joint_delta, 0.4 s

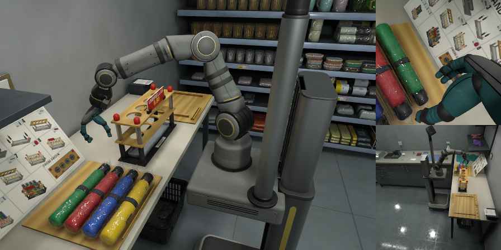R joints 25 22 52 95 -20 49 14, 490 161 1063, -25 -3 -97, 91 32 -25, 60, tips 13 3 105, 18 76 105, 3 75 105. Torso joints 581. Base. Camera -23 747 1524, 27 -82 -51, -95 -31 -2

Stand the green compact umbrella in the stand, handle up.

R335699333351358532708501t500500500i500500500m500500500 B500500500
